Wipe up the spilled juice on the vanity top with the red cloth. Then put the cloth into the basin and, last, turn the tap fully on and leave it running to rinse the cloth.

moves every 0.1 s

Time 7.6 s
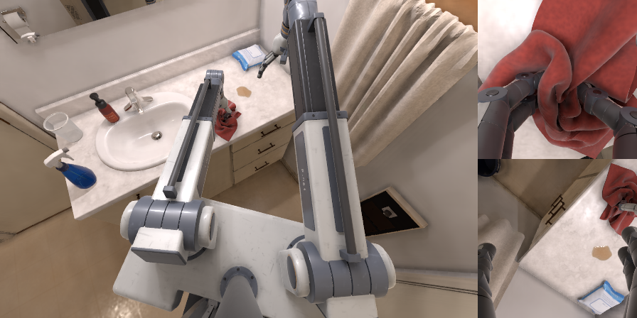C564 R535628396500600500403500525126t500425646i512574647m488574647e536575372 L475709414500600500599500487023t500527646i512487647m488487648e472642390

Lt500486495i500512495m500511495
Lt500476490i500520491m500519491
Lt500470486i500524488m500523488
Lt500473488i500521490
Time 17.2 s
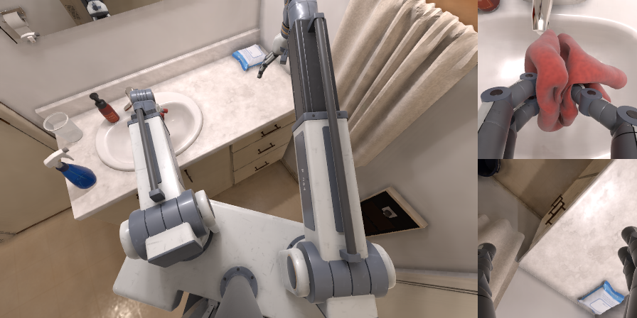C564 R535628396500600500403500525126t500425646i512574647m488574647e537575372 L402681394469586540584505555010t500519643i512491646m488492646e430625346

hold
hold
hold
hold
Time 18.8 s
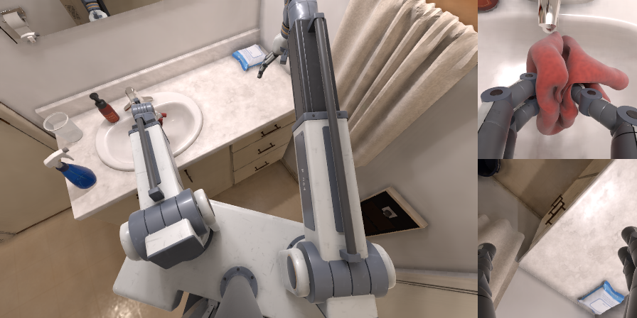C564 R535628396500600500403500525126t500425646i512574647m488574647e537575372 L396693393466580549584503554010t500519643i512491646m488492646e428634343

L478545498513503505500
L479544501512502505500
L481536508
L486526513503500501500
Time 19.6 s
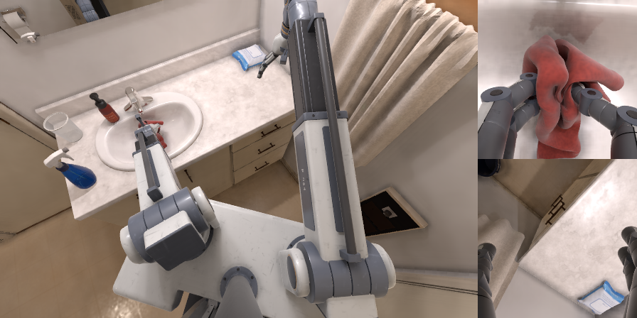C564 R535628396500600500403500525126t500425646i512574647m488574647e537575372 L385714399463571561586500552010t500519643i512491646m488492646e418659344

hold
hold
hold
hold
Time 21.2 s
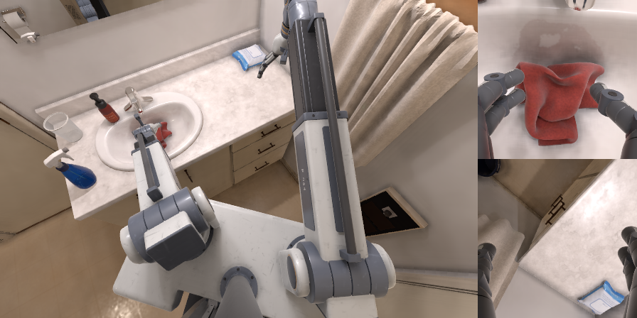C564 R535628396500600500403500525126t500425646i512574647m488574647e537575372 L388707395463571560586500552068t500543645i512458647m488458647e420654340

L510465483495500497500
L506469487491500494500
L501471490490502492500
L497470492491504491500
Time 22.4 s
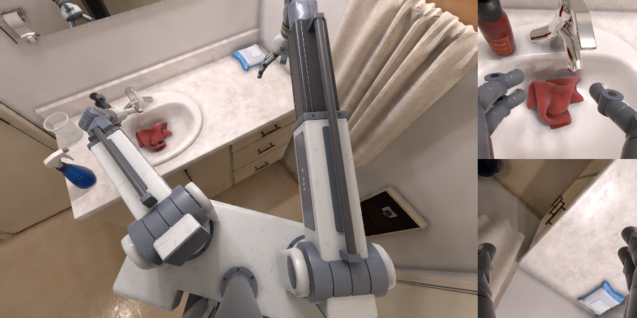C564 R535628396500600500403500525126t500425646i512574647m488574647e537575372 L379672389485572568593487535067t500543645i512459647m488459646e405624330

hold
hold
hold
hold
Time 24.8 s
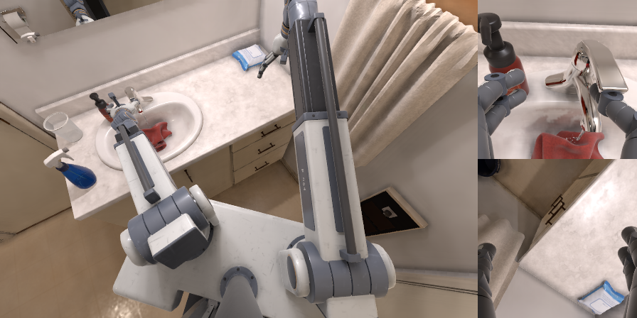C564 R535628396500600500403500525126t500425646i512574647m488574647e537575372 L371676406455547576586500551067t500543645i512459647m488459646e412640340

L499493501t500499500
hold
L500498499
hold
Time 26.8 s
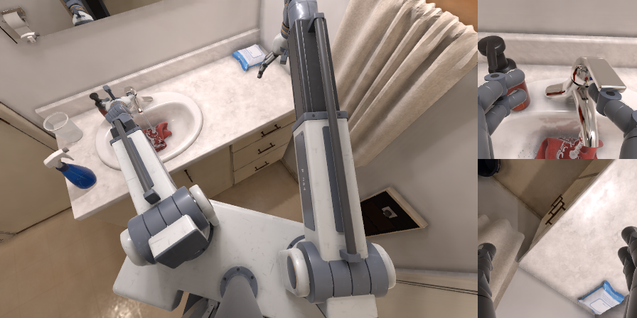C564 R535628396500600500403500525126t500425646i512574647m488574647e537575372 L370670409455547576586500551065t500541646i512459647m488459646e411635342

L499493501
L501498499500500500500t500501500
hold
hold
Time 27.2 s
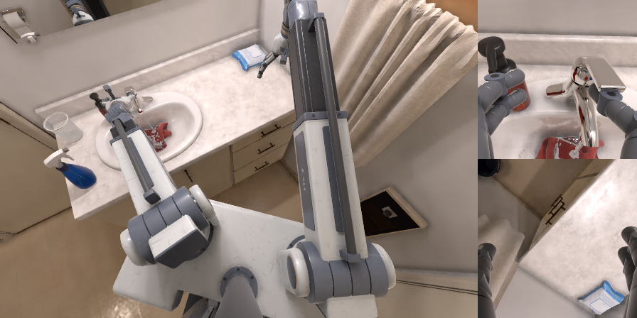C564 R535628396500600500403500525126t500425646i512574647m488574647e537575372 L370670409455547576586501551066t500542645i512459647m488459646e411635342

hold
hold
Lt500501500
hold
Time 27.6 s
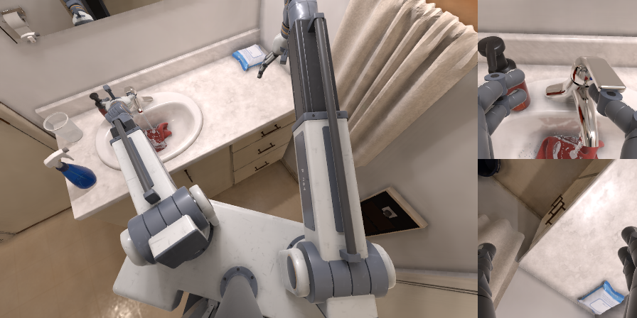C564 R535628396500600500403500525126t500425646i512574647m488574647e537575372 L370670409455547576586501551066t500542645i512459647m488459646e411635342

L504499493501499499500
L509501485
L512502480498501498500
L511501479495503496500
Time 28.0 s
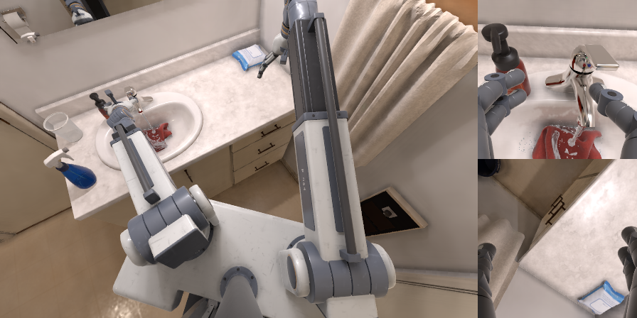C564 R535628396500600500403500525126t500425646i512574647m488574647e537575372 L373671402457549575587500550066t500542645i512459647m488459646e413635338

L507498483492504493500
L504497488490505491500
L503495487490506490500
L503492481491506490500
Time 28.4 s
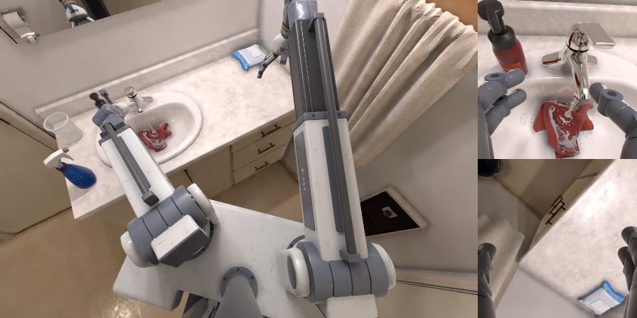C564 R535628396500600500403500525126t500425646i512574647m488574647e537575372 L376670396470564570590494544066t500542645i512459647m488459646e410628334

L503488477493507491500
L503487476494508491500
L503485473494509490500
L503483470495510489500
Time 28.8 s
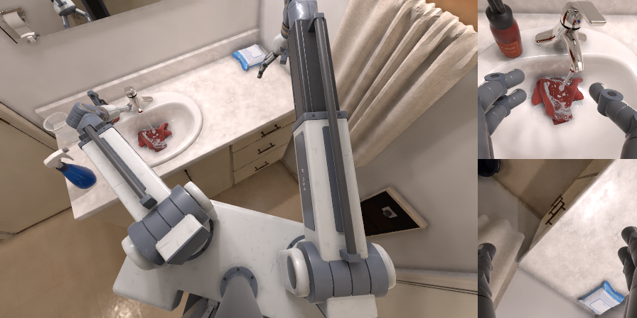C564 R535628396500600500403500525126t500425646i512574647m488574647e537575372 L377665385488574567593485533066t500542645i512459647m488459646e403619328

L502485473497509491500
L502488479498507493500
L502493487499505496500
L501497495499502498500
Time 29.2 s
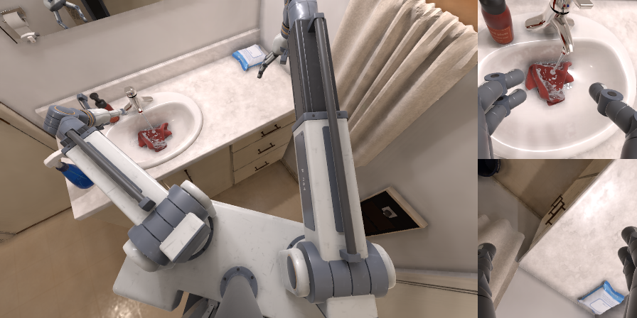C564 R535628396500600500403500525126t500425646i512574647m488574647e537575372 L378661377501576565594477525066t500542645i512459647m488459646e397614322

L500498499
hold
hold
hold
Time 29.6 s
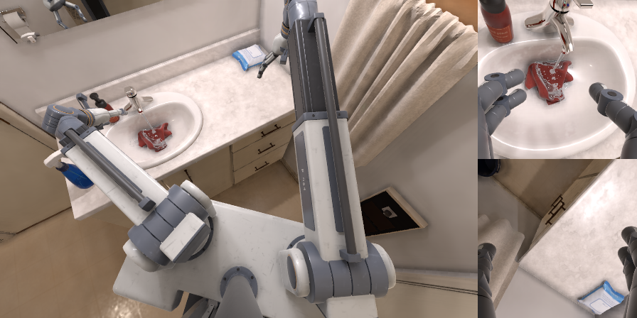C564 R535628396500600500403500525126t500425646i512574647m488574647e537575372 L378661377501576565594477525066t500542645i512459647m488459646e396614322

hold
hold
hold
hold
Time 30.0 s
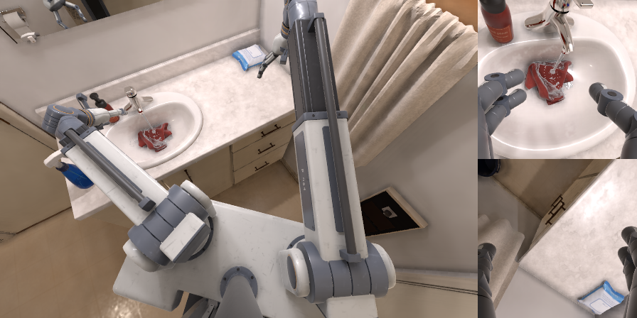C564 R535628396500600500403500525126t500425646i512574647m488574647e537575372 L378661378501576565594477525066t500542645i512459647m488459646e396614322

hold
hold
hold
hold
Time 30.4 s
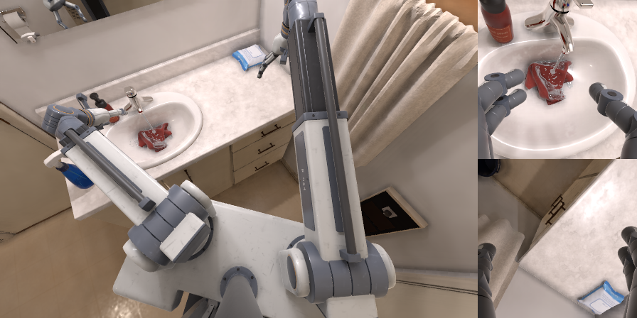C564 R535628396500600500403500525126t500425646i512574647m488574647e537575372 L378661378501576565594477525066t500542645i512459647m488459646e396614322

hold
hold
hold
hold
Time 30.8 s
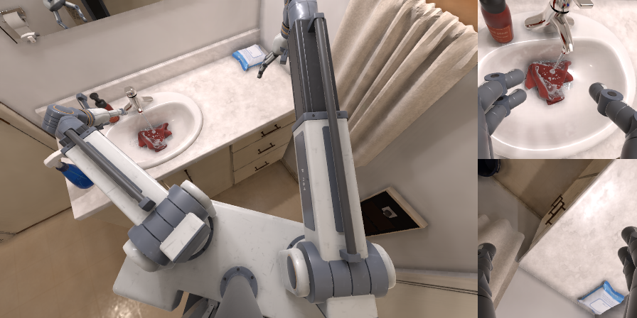C564 R535628396500600500403500525126t500425646i512574647m488574647e537575372 L378661378501576565594477525066t500542645i512459647m488459646e396614322

hold
hold
hold
hold
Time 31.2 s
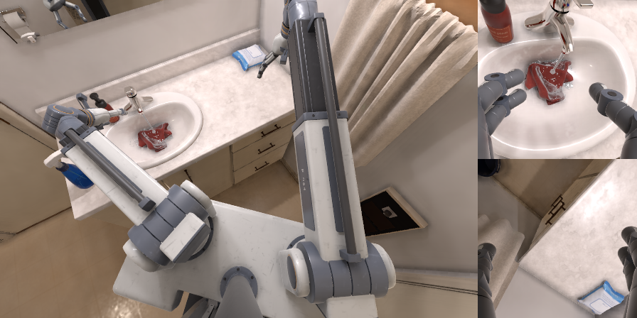C564 R535628396500600500403500525126t500425646i512574647m488574647e537575372 L378661378501576565594477525066t500542645i512459647m488459646e396614322

hold
hold
hold
hold
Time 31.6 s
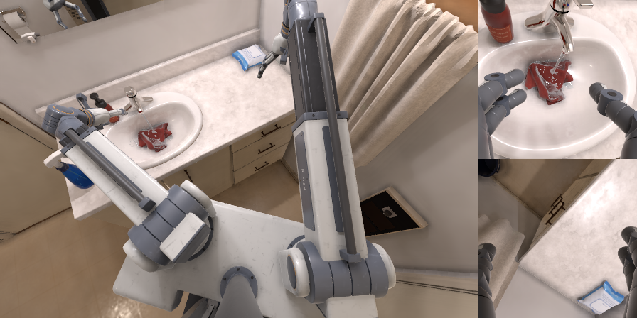C564 R535628396500600500403500525126t500425646i512574647m488574647e537575372 L378661378501576565594477525066t500542645i512459647m488459646e396614322

hold
hold
hold
hold
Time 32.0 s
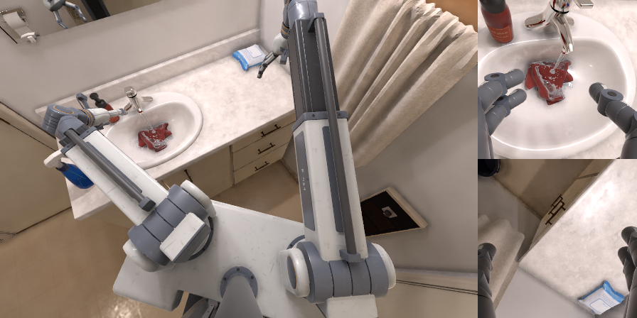C564 R535628396500600500403500525126t500425646i512574647m488574647e537575372 L378661378501576565594477525066t500542645i512459647m488459646e396614322

hold
hold
hold
hold
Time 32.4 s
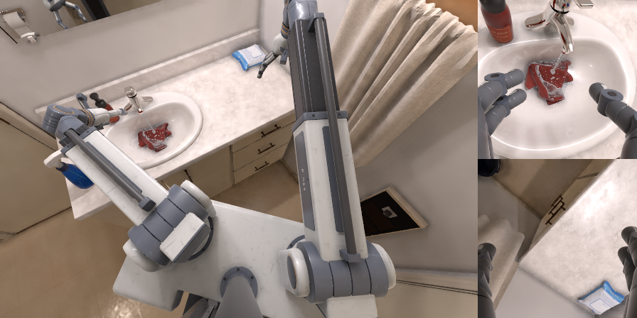C564 R535628396500600500403500525126t500425646i512574647m488574647e537575372 L378661378501576565594477525066t500542645i512459647m488459646e396614322

hold
hold
hold
hold
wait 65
done
